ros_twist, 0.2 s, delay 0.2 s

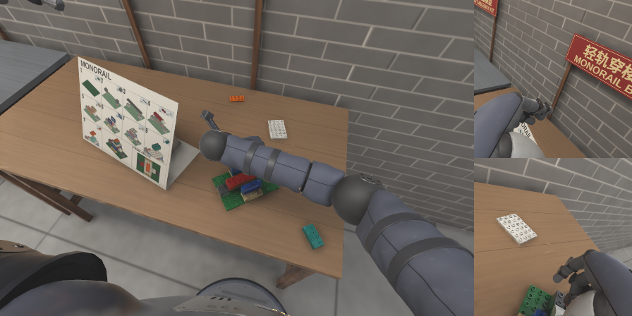R 530 70 92, 18 4 -98, 61 -79 8, 50, tips 14 2 125, 15 91 125, 6 44 74, -10 40 66, -22 39 59. L 421 369 559, 73 -39 -56, -52 -85 -8, 96, tips 15 12 123, 21 -106 124, 4 -106 125, -13 -107 122, -28 -104 102. Base. Head 13 55. Camera 121 16 680, 55 12 -82, 22 -98 0

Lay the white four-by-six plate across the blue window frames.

right_twist: {linear: {x: -0.002, y: 0.000, z: 0.010}, angular: {x: 0.00, y: 0.00, z: 0.00}}
right_gripper: {position: 0.049}
right_thumb: {thumb_x: 0.000, thumb_y: 0.000, thumb_z: 0.000}
right_index: {index_x: 0.000, index_y: 0.000, index_z: 0.000}
right_middle: {middle_x: 0.000, middle_y: 0.000, middle_z: 0.000}
right_ring: {ring_x: 0.000, ring_y: 0.000, ring_z: 0.000}
right_little: {little_x: 0.000, little_y: 0.000, little_z: 0.000}
left_twist: {linear: {x: 0.000, y: 0.000, z: 0.000}, angular: {x: 0.00, y: 0.00, z: 0.00}}
left_gripper: {position: 0.096}
left_thumb: {thumb_x: 0.000, thumb_y: 0.000, thumb_z: 0.000}
left_index: {index_x: 0.000, index_y: 0.000, index_z: 0.000}
left_middle: {middle_x: 0.000, middle_y: 0.000, middle_z: 0.000}
left_ring: {ring_x: 0.000, ring_y: 0.000, ring_z: 0.000}
left_little: {little_x: 0.000, little_y: 0.000, little_z: 0.000}
cmd_vel: {linear: {x: 0.000, y: 0.000}, angular: {z: 0.00}}
head: {pan: 0.00, tilt: 0.00}
